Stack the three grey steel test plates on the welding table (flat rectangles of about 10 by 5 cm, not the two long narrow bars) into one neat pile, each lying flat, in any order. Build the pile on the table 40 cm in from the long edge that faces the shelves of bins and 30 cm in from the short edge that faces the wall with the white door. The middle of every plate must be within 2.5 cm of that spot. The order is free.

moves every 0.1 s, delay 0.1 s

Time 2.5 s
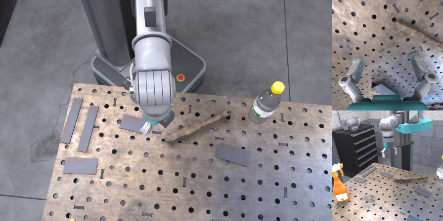C567 R498686319500600500564500577070e496637344

hold
R497500499500499501500
R492500498500497504500
R485499496500495507500
R479499494500493510500
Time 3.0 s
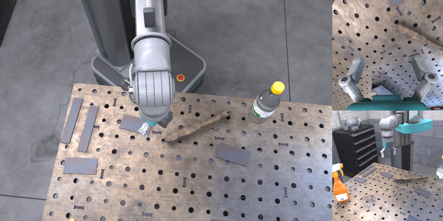C567 R495686319496600500562503579070e495637343

R475497493500492513500
R473496493501491514500
R471494492502490515500
R471493492502490515500
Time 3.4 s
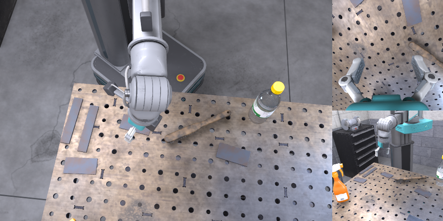C567 R482684315474597499547514587070e493637340

R471492492502491515500
R471490492503491515500
R471489492504492515500
R471488492505492515500
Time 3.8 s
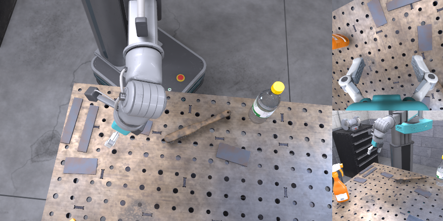C567 R471681312456590498533518593070e491637338

R471486492506492515500
R471485492506493515500
R471484492506493515500
R471482493507494515500
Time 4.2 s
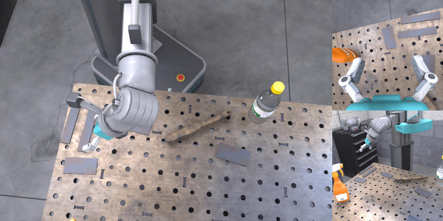C567 R458675308437577499518515597070e488637333

R472482493508495515500
R473482492508495514500
R476483493507496512500
R481486495506497510500
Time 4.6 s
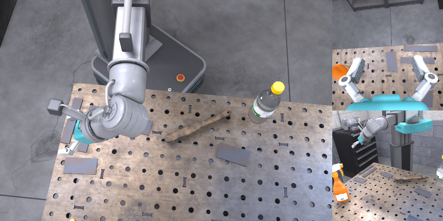C567 R446668305422562502507506600070e484637329

R486489497505498508500
R490491498503499506500
R494495499502499503500
R498498499501500501500
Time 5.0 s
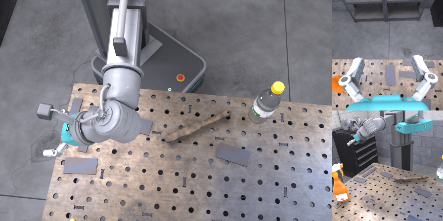C567 R440663303415553503504500600070e481637326

hold
hold
hold
R500501501
R500504500e500504501
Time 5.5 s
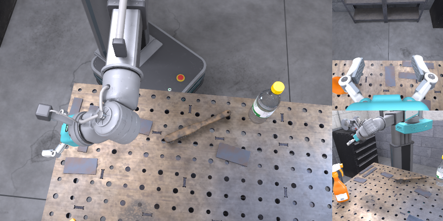C567 R440663303415553504504500600070e481637326

R499509500e500509500
R500513500e500514501
R500517500e500517501
R500521500e500520501
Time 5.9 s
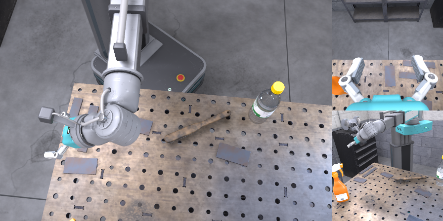C567 R440668303415553504504500600070e481641326

R500524500e499522501
R500527500e498522501
R500526500e499521501
R500525500e499521501
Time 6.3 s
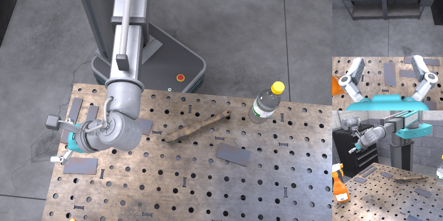C567 R439678303416554504504500600070e481650326

R500526500e500521501
R500525500e500521501
R500524500e500521501
R500524500e500521501
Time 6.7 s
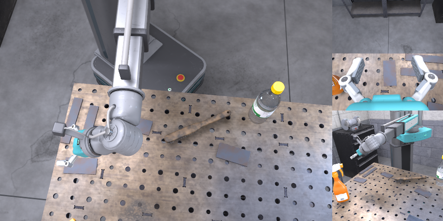C567 R439688303416554504504500600070e481660326

R500524500e500521501
R500524500e500521501
R500525500e500521501
R500525500e500521501
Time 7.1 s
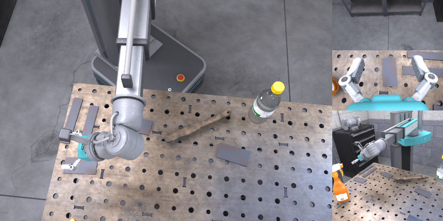C567 R439698303416554504504500600070e481670326

R500524500e500521501
R500525500e500521501
R500525500e500521501
R500524500e500521501
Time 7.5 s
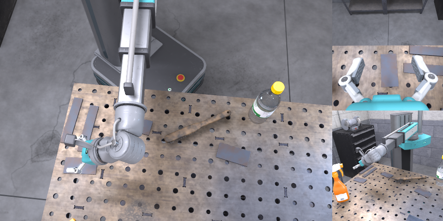C567 R439708303416554504504500600070e481680326

R500525500e500521501
R500525500e500521501
R500524500e500521501
R500524500e500521501
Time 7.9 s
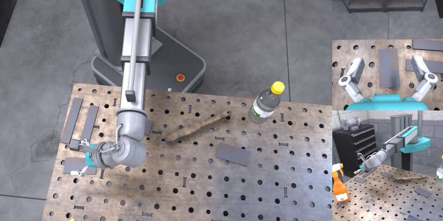C567 R439718303416554504504500600070e480690326

R500525500e500521501
R500525500e500521501
R500523500e501521501
R500519500e502521501
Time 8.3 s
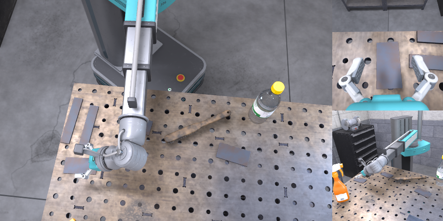C567 R439729303416554504504500600070e481703326

R500515500e502517501
R500509500e501510501
R500503501e500504501
hold
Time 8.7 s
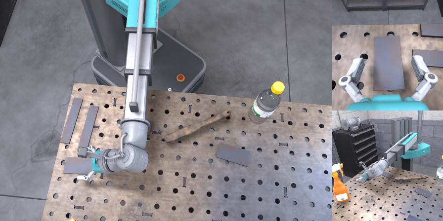C567 R439734303415553504504500600070e481708326

R500500500
hold
hold
R499500500500500500490
R496503500500499499500
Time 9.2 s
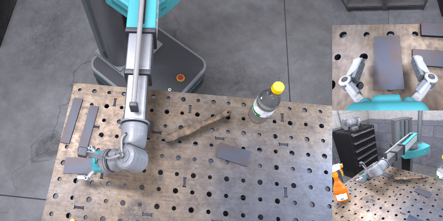C567 R439734303415553504504500600070e481708326

R492505500500499497500
R491506500499499495500
R493505500499500495500
R495505501500500496500
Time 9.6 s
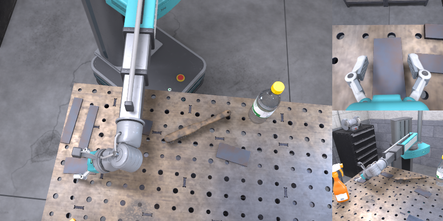C567 R436736303418557502503500600060e477708326

R497505500500500497500
R498503500500500498500
R499502500500500499475
R499502500500500499500
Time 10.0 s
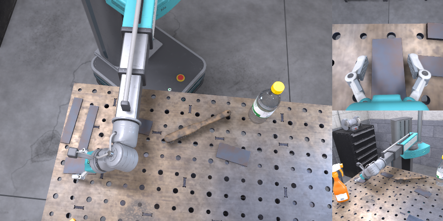C567 R435738303420561503503500600060e475708327

R499501500
hold
hold
R501496500500499503500
